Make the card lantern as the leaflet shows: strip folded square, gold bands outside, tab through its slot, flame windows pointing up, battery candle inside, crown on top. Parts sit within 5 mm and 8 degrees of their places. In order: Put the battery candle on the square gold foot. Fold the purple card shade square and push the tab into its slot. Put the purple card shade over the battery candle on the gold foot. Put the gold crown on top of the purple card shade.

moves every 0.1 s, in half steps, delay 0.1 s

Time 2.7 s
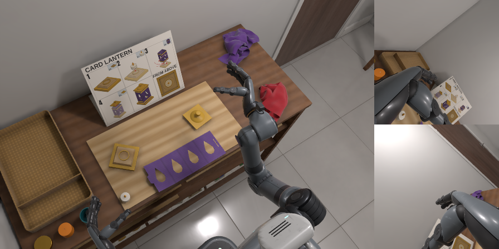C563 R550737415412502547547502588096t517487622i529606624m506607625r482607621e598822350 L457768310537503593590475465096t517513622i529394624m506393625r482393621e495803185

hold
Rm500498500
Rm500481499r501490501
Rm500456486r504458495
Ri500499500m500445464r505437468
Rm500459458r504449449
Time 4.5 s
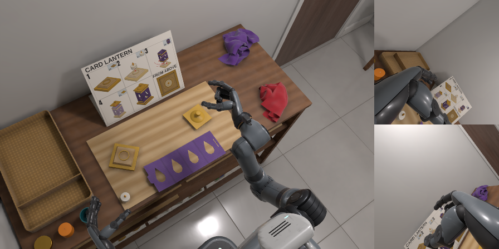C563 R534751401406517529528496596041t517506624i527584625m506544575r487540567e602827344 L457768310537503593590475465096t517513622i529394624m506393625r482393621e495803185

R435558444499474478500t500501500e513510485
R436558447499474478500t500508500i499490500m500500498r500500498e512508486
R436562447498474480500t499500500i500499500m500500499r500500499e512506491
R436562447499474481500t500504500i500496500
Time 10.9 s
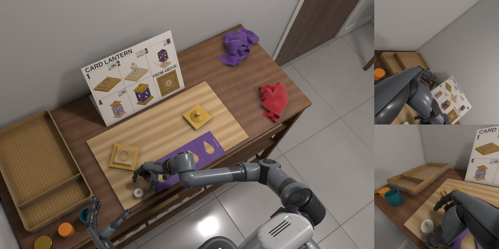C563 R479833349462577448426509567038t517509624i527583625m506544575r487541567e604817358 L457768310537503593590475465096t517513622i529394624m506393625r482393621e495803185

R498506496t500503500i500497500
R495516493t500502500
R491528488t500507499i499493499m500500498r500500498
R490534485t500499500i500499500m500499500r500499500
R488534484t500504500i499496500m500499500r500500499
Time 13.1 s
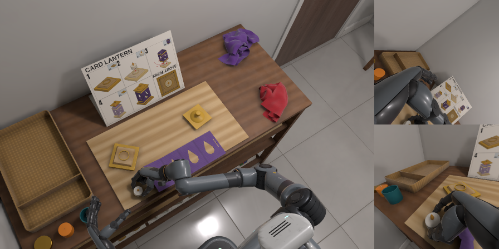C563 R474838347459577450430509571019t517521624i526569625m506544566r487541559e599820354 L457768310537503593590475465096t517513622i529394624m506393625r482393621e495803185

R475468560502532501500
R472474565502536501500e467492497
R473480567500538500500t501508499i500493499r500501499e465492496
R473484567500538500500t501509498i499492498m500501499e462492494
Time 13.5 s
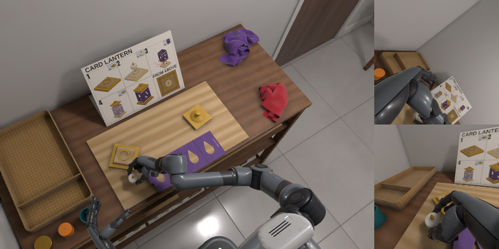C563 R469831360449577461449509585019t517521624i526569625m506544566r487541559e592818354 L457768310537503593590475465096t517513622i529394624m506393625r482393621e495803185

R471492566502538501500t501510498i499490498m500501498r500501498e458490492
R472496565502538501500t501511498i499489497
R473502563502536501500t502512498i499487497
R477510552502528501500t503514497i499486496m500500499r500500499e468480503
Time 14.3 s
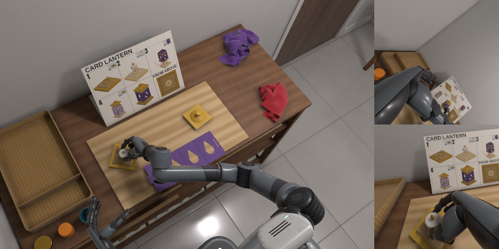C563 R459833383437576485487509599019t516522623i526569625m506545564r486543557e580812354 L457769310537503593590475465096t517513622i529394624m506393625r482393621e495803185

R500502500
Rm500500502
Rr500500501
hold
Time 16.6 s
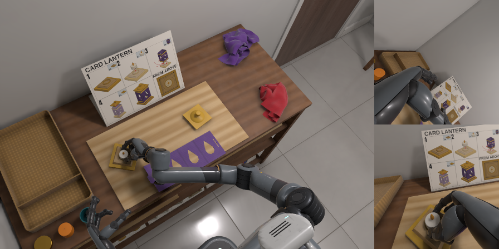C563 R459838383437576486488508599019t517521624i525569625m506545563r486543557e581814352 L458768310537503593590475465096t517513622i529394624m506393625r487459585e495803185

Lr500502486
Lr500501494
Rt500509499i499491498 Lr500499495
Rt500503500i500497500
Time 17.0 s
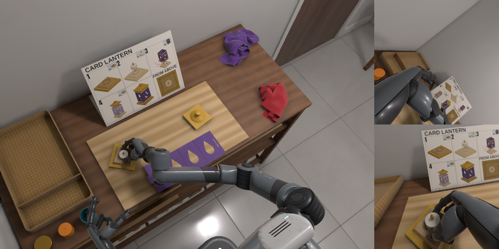C563 R459838383437576486488508599019t517521624i526569625m506545563r486543557e581814352 L458768310537503593590475465096t517513622i529394624m506393625r487460568e495803185

Rt500499500i500501500
Rt500499500i500501500
Rt500498500i500502500
Rt500498500i500503500
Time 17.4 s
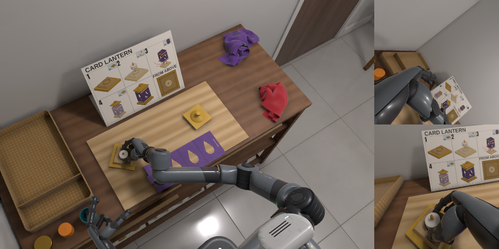C563 R459838383437576486488508599022t517519624i526570625m506545563r486543557e581814352 L458768310537503593590475465096t517513622i529394624m506393625r487459567e495803185

Rt500495500i501507500m500500502r500499502
Rt500491500i501511500m500499506r500499505
Rt500490499i501510499m500498507r500499505
Rt499492499i500504499m500499507r500499506
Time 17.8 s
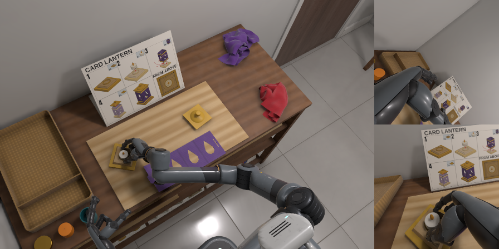C563 R459838383437576486488508599034t518512624i527581625m506543569r487541561e581814352 L457768310537503593590475465096t517513622i529394624m506393625r487459567e495803185

Rt499495499m500500505r500499505
R503490499t500502500i500498500m500501504r500499504
R506478501t500504501
R514460503r500500501
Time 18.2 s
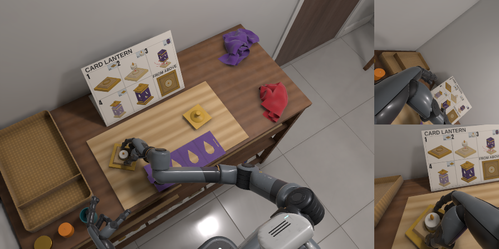C563 R459836383437576486488508599036t517510623i527580624m506544574r487540566e581814353 L457768310537503593590475465096t517513622i529394624m506393625r487459567e495803185

R523448504502500501500t500503500i500497500
R537448503509496501500t500508500i499492501e534498522
R553458505516492500500t500510500i499489501
R570470506522486501500t500510500i499489500
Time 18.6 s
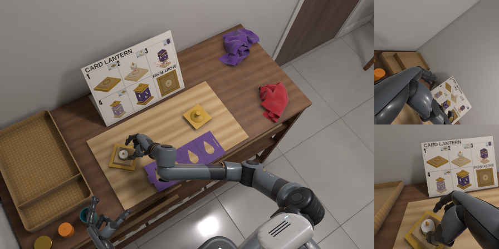C563 R467826384437577489485502599025t517518624i526573625m506544575r487540566e588814357 L457768310537503593590475465096t517513622i529394624m506393625r487459567e495803185

R583484504529482503500t500510500i499488500
R589492502531482502500t500510500i500493500
R590496503533480503500t500503500i500498500e613504512
R590500503533480503500t500504499i499494498m500500499e618496508
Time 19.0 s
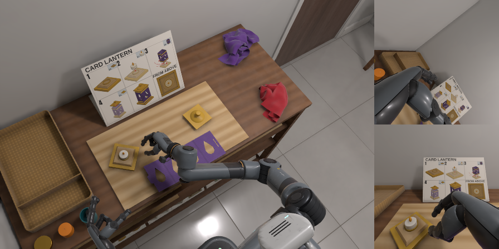C563 R486823385436577498472479594009t517528624i525563625m506544575r487540566e610816360 L457768310537503593590475465096t517513622i529394624m506393625r487459567e495803185

R590504503533480503500t500501500i500499500m500500501e617490498
R592504504533480503500t500501500i500498500m500500501e617484489
R592506504533480503500t500506499i499495499m500500499r500500499e615480481
R592510504532482505500t500502500i500501500m500500499r500500501e612478470
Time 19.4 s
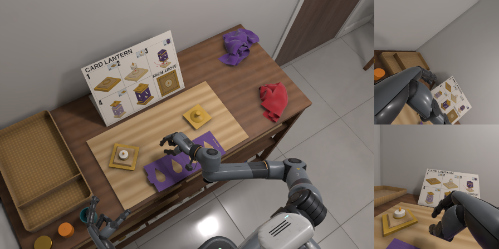C563 R505823386434575508460456581005t517530623i525559625m506544575r487540566e635813358 L457768310537503593590475465096t517513622i529394624m506393625r487459567e495803185

R590514503532482505500i500502500m500499500r500500501e605478457
R590516503533480503500m500500501e597486440
R590518503533480503500
R590522503532480505500
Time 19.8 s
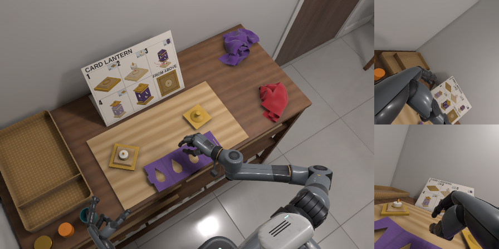C563 R524826387431570517451438561005t517531624i525561625m506544575r487540567e656811346 L457769310537503593590475465096t517513622i529394624m506393625r487459567e495803185

R590526503532480505500
R592530504533480503500
R593532507533482503500
R587532509530484504500
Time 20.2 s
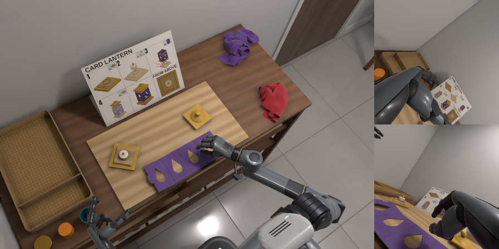C563 R544831388427564523445424536005t517531624i525561625m506544575r487540567e660821315 L458768310537503593590475465096t517513622i529394624m506393625r487459567e495803185

R577528507526486503500
R557522505520490502500
R536514505512494502500
R517508503
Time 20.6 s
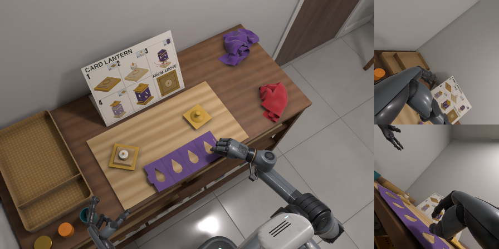C563 R556835389424559527444419520005t517531624i525561625m506544575r487540567e658823304 L458768310537503593590475465096t517513622i529394624m506393625r487459567e495803185

R503504502500498500500
hold
hold
R502500501
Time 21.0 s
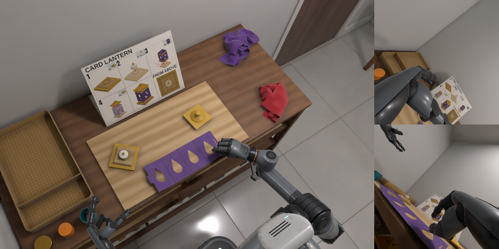C563 R557836389424559526444419519005t517531624i525561625m506544575r487540567e658823305 L457768310537503593590475465096t517513622i529394624m506393625r487459567e495803185

L502498501501500498500
L504496505504500493500
L506494510507502488500
L509492517511502481500e492502507
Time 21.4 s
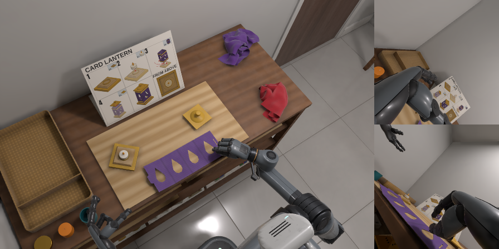C563 R557835389424559526444419519005t517531624i525561625m506544575r487540567e658823305 L458768311537499593589471464096t517513622i529394624m506393625r487459567e495803185

L510490522515502474500e490500510
L515486527517504466500e486502513
L517484531521506459500e484504516
L518484533523506451500e482504520
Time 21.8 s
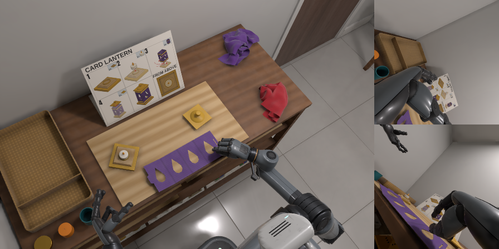C563 R557835389424559526444419519005t517531624i525561625m506544575r487540567e658823305 L461764316537477590579456457096t517513622i529394624m506393625r487459567e491803188

L520484534524508442500e481504521
L520484537524510438500e479504525
L522486538525512432500e476504526
L521492540524514426500e475502527
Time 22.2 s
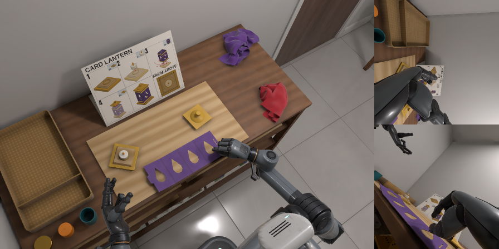C563 R557835389424559526444419519005t517531624i525561625m506544575r487540567e658823305 L465760324525446581550436442096t517513622i529394623m506393625r487459567e487804193

L523496541522516421500e474500529
L523500541521516415500
L525508540520518412500
L525516540518520409500
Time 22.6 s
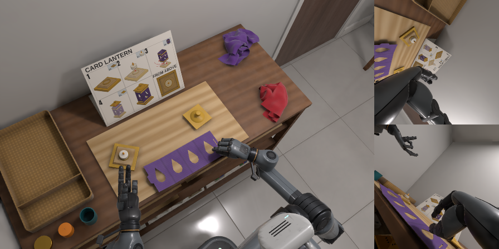C563 R557835389424559526444419519005t517531624i525561625m506544575r487540567e658823305 L469759333493427568499432427096t517513622i529394623m506393625r487459567e481804200

L525524540515522405500e473496535
L527532541512522403500e473494535
L528540539510522402500e473490535
L532546537510522402500e472486532
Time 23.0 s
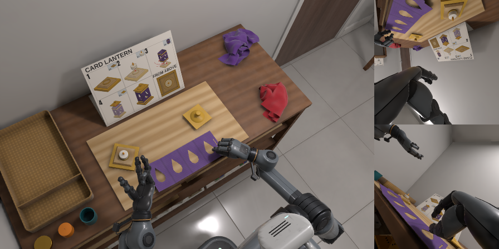C563 R557835389424559526444419519005t517531624i525561625m506544575r487540567e658823305 L473766342453440565447461425096t517513622i529394623m506393625r487459567e475803208

L532552532509520404500e473484531
L533558531506518405500e473482531
L532560525504516405500e476482530
L530562520503514410500e478482527
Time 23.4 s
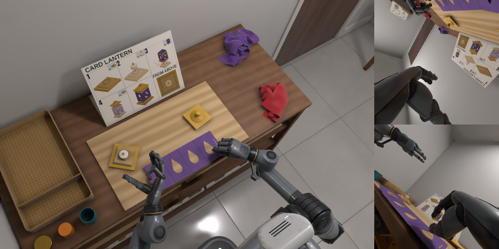C563 R557836389424559526444419519005t517531624i525561625m506544575r487540567e658823305 L479780348431478569428513432096t517513622i529394623m506393625r487459567e470800215

L530562515504512412500e479480525
L527560509504508417500e481478526
L525560505504506421500e482478524
L520558502505502427500e483480522
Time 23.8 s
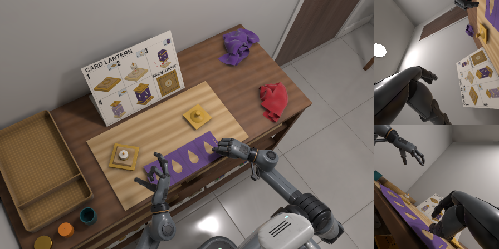C563 R557836389424559526444419519005t517531624i525561625m506544575r487540567e658823305 L485794351434518573446557438096t517513622i529394623m506393625r487459567e466796220

L514554499505500431500e486480520
L512548495505498438500e487480518
L508544491505496443500e488480516
L503540490506494450500e489482515
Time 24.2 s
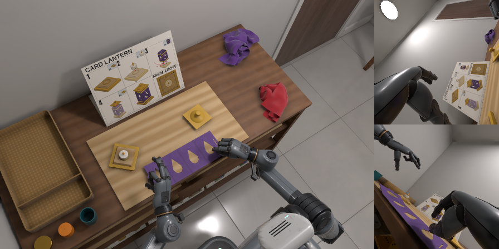C563 R557836389424559526444419519005t517531624i525561625m506544575r487540567e658823305 L488806350448543574480578441096t517513622i529394623m506393625r487459567e463792224

L501534491504492456500e490484513
L499530490505492464500e491486511
L497526489505494468500e493488508
L496520491503494474500e494490506
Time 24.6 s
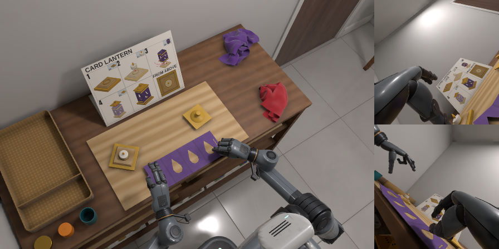C563 R557836389424559526444419519005t517531624i525561625m506544575r487540567e658823305 L488813348458553574506583444096t517513622i529394623m506393625r487459567e461788226

L498514492504494481500e496492507
L499512495503496486500e497494505
L499506497503498490500e498496503
L498502499
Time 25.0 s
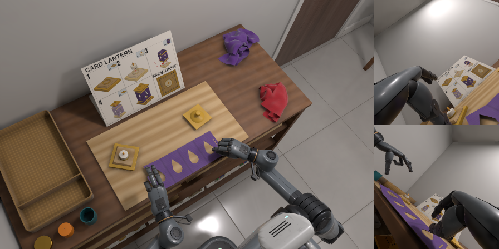C563 R557836389424559526444419519005t517531624i525561625m506544575r487540567e658823305 L487816347462555574517583447096t517513622i529394623m506393625r487459567e460787227

hold
hold
L500502500t500499500m500501500
L500510500t500494502i499506501m500506500
L500522500497500501500t500489502i499511501m500512500
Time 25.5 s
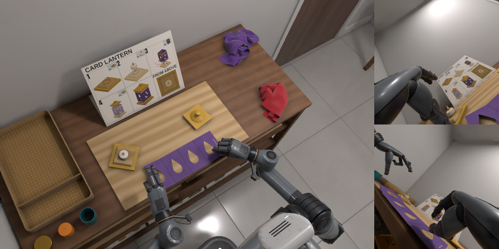C563 R557835389424559526444419519005t517531624i525561625m506544575r487540567e658823305 L487817347462556574518583447096t517512622i529396624m506395625r487459567e460787227

L498538499t500486501i499512501m500512500
L497552498499498502500t500489500i499512500m500512500
L496560500499498502500t500491499i499512500m500512500
L496558500497498501500t500489500i499511500m500512500e507522511
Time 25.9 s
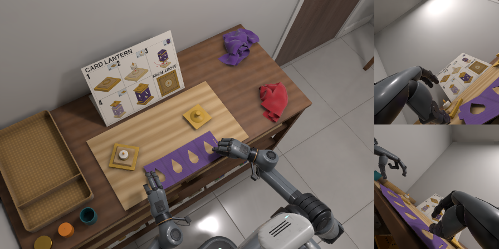C563 R557835389424559526444419519005t517531624i525561625m506544575r487540567e658823305 L486827346461556573517582446068t517496624i527413625m506411625r487459567e462792228

L496544500t500486500i499511500m500512500
L498528499499500502500t500487500i499511500m500512500
L500514500t500491500i500505500m500505500
Lt500498500i500504500m500504500
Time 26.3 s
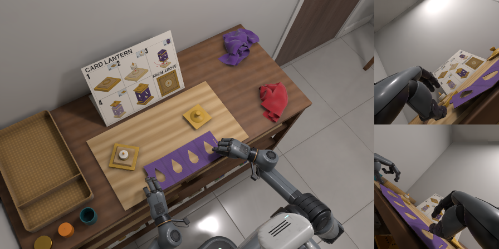C563 R557835389424559526444419519005t517531624i525561625m506544575r487540567e658823305 L486834346460556572517582445040t517481624i526425625m506425625r487459567e463795229

Lt500498500m500502500
L500500500t500495499i500506499m500505499r500500499
Lt500499500i500501500m500501500r500501500
R498504499 L500502500
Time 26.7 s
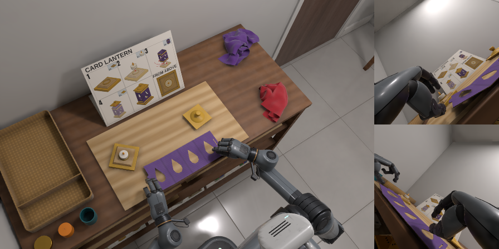C563 R557836389424559526444419519005t517531624i525561625m506544575r487540567e658823305 L486834346460557572517582445033t517478623i526429624m506428624r487460566e463795229

R497508501501502498500 L502506501r500500501
R498514503 L502510504
R498518503503500499500 L504512505
R498520503503500499500 L508514507
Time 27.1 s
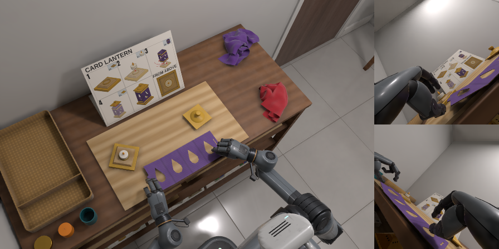C563 R556838390424559527444419519005t517531624i525561625m506544575r487540567e656824305 L486836347460557572517582445036t517480624i526427625m506427625r487460567e464796230

R499518502501502498500 L511516509
R500512500 L520512514
R500508500 L528506516501500503500
R500506500 L531494518500502507500
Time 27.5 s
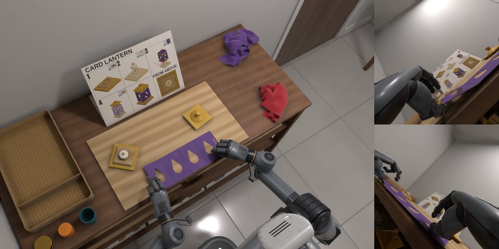C563 R556840390425560529443420519002t517534623i525561625m506544575r487540567e655825304 L490838350459556572516582445036t517480624i526427625m506427625r487460567e466800234

Rt499496501 L532484516499502513500t500496500i500504500m500503500e504506525
L526472510500504523500t500494500i499506500m500505500
Rt499494501 L524466507501506531500i499506500m500505500
L521462503501508535500t500495500i499506500m500505500
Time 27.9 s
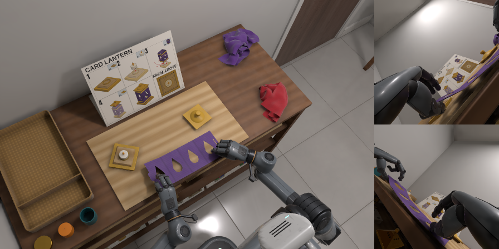C563 R556841390425560528443420519001t517535623i525561625m506544575r487540567e655824304 L496833352453549574501584445026t517475624i525433625m506432625r487460567e466801238

Rt499493502 L520462502500508537500t500496500i499506500m500505500
Rt500492502 L519464504501508538500t500496500i499506500m500505500
L520466505501508538500t500495500i499506500m500505500
Rt500492502 L520468505501508538500t500495500i499506500m500505500
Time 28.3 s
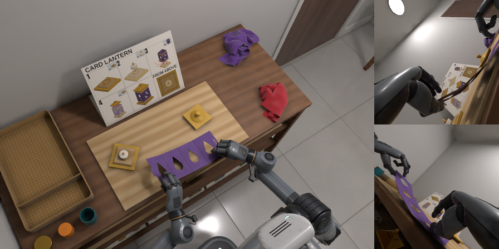C563 R556840390425560528443420519002t517534623i525561625m506544575r487540567e655824304 L501824353446534577475580446015t517471624i525440625m506438625r487460567e464798240

Rt500491502 L520468505500508537500t500495500i499507500m500505500e488478516
L522470506501508535500t500495500i499507500m500505500e489478519
Rt499490502 L523470508502508536500t500494500m500505500
L523472508501508538500t500494500i500503499m500505500
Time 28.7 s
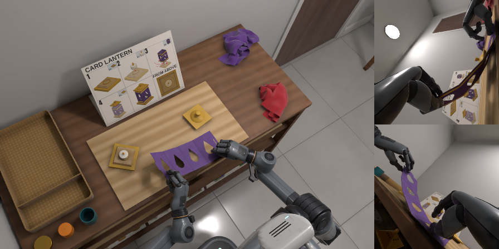C563 R556840390425559528443420519003t517534623i525561625m506544575r487540567e655824304 L505817354443518580451570449003t517465624i524447626m506444625r487460567e462793244

L522474510500508537500t500494500m500505500
Rt499490501 L520476509499508534500t501494498i500505499m500502499r500500499
Rt500489501 L517480510499506530500t502485494i499511496m500505496r500500497
L514486508501504522500t503476489i499515494m500509493
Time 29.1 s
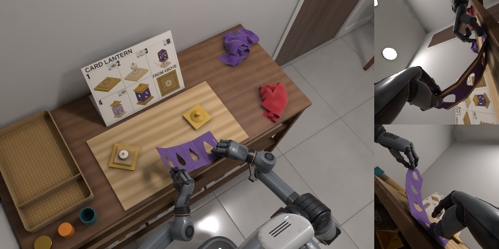C563 R556840390425559528443420519003t517533623i525561625m506544575r487540567e655824304 L509811356444504583432555451000t516462624i524449625m506447624r487460566e461790246

L509492505502504513500t504475488i499515493m500510494r500500497
Rt499489502 L503496502500502507500t504475489i499516493r500500497
Lr500500497
Rt499488502 Lr500500497
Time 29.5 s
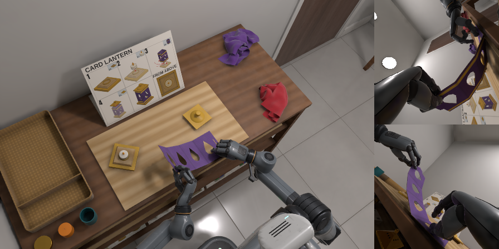C563 R556840390425559528444420519004t517533623i525561625m506544575r487540567e655824304 L511810357445500584428551453000t516461623i524450625m506448623r487460562e460789247

Lr500500497
L501498503
L506492506497500505500m500509496r500499497
Rt499488502 L515484511492500509500
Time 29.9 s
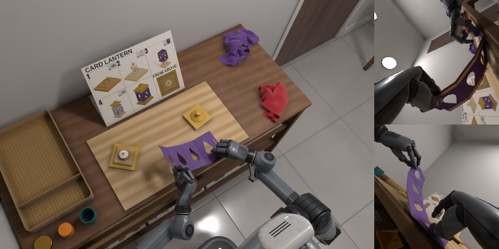C563 R556840390425559528444420519004t517532623i525561625m506544575r487540567e655824304 L511809357445500584427549452000t516461623i524450625m506448623r487459559e460789247

L527472518487500518500e497484521
Rt499487503 L538462526482500527500r500499499e498478536
L546458533479500529500e502476549
L551460536478500531500
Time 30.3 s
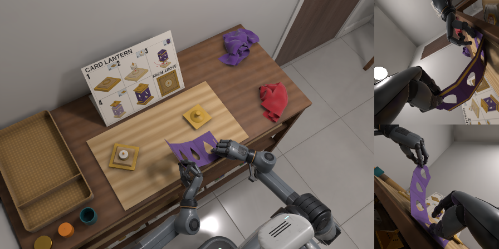C563 R556840390425559529444420518004t517532624i525561625m506544575r487540567e655824304 L518802362445501583421530447000t516461623i524450625m506448624r487458557e460785254

R501510503 L555464536477500533500
L555470536478500534500
L557476537479500532500e522462582
Rt499486501 L557480537478500531500e531452587
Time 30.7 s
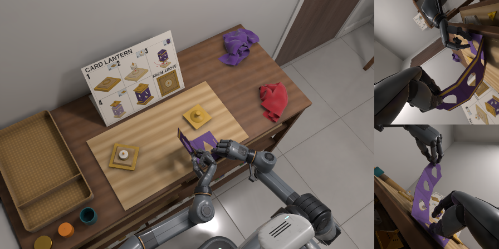C563 R556840390425559529444419518004t517533624i525561625m506544575r487540567e655824304 L530795370444501583417502444000t516461623i524450625m506448624r486458557e463778270

L560486539477500533500e540452587
L560492539477500533500e549456583
L560498539477500533500e557454581
Rt499486502 L560500539479500532500e559454573
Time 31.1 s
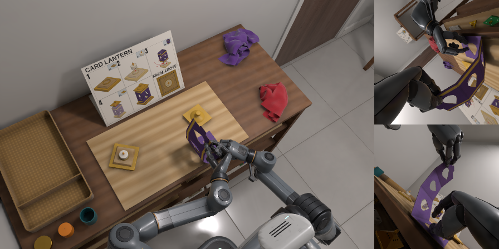C563 R556840390425559528444420518004t517532623i525561625m506544575r487540567e655824304 L543792378444502583420473446000t516462623i524450625m506448624r486458557e473768289

L559506541479500532500e567458568
L559510541478500531500
L560514539478500531500
Rt499486502 L555518536478500531500
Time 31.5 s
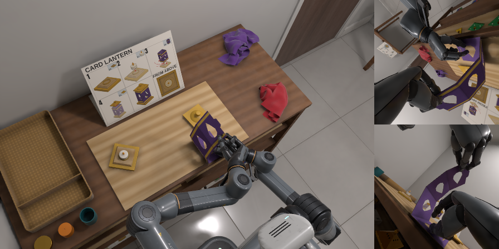C563 R556840390425559528444420519004t517532623i525561625m506544575r487540567e655825304 L556794387443501582430447452000t516462623i524450625m506448624r486458557e489760302

L534518524480500528500t506475489r500499500
L509514508484500523500
Rt498485502 L471510483489500515500
L439510462491500511500
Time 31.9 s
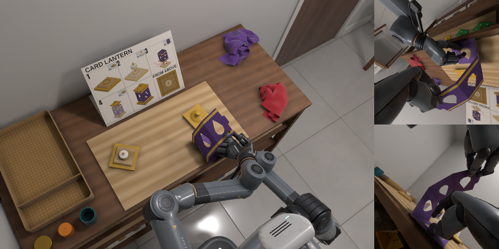C563 R556840390425559528444419519004t518532623i525561625m506544575r487540567e655825304 L559797389443501582441430460000t516462623i524450625m506448624r486457557e495756306

L425518454490500513500e443480467
R502508501 L428530456487500518500
R507504504 L445536466486500520500
R516496512500498500500 L464536479485498522500
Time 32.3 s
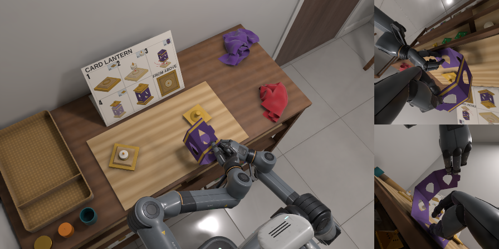C563 R556840390425559528444420518006t517531624i525561625m506544575r487540567e655824304 L544802379443502582449420467000t517462623i524450625m506449624r486457557e485753300

R534488522500496500500 L479530488487498518500
R548484532500494500500t497489501 L490524494488500516500
R552486534500486500500t498494500 L493524496489500515500
R545490530500476500500t499499500 L495524497489498515500
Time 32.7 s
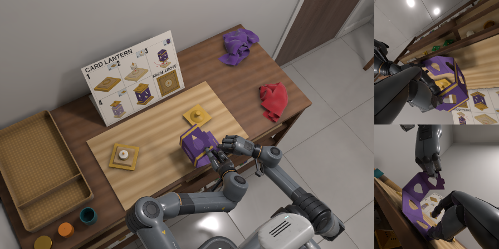C563 R565837395423559524443420515017t515519625i525561625m506544575r487540567e660821310 L541808377443501582460412474000t517462623i524450625m506449624r486457557e487752300

R536496525500470500500t501509499 L493530496487498518500
R529498521499468502500t502511498 L495536497486500520500m500507496
R522500515499474502500t501510498 L493542496485500522500
R515500511500484500500 L493546496485500522500
